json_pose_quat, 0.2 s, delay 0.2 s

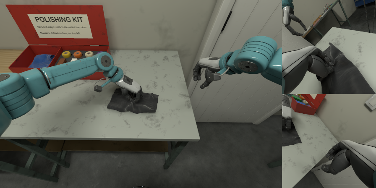R 523 -234 953, 0 0 -100, 97 25 0, 28, tips 15 25 124, 21 68 125, 4 68 125. L 520 38 835, -1 -1 -100, 11 99 -1, 0, tips 16 -42 122, 21 -56 124, 4 -57 124. Base. Head 0 52. Camera 145 0 1352, 62 0 -78, 0 -100 0
{"right": {"position": [0.523, -0.234, 0.953], "rotation": [0.000, -0.613, -0.790, -0.001], "gripper": 0.028, "thumb": [0.015, 0.025, 0.124], "index": [0.021, 0.068, 0.125], "middle": [0.004, 0.068, 0.125]}, "left": {"position": [0.520, 0.038, 0.835], "rotation": [0.003, -0.057, -0.998, 0.007], "gripper": 0.000, "thumb": [0.016, -0.042, 0.122], "index": [0.021, -0.056, 0.124], "middle": [0.004, -0.057, 0.124]}, "base": [0.000, 0.000, 0.000], "head": [-0.001, 0.902]}

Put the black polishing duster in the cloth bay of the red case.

{"right": {"position": [0.523, -0.234, 0.952], "rotation": [0.000, -0.613, -0.790, 0.000]}, "left": {"position": [0.520, 0.039, 0.846], "thumb": [0.017, -0.054, 0.118], "index": [0.021, -0.046, 0.120], "middle": [0.004, -0.053, 0.123]}}
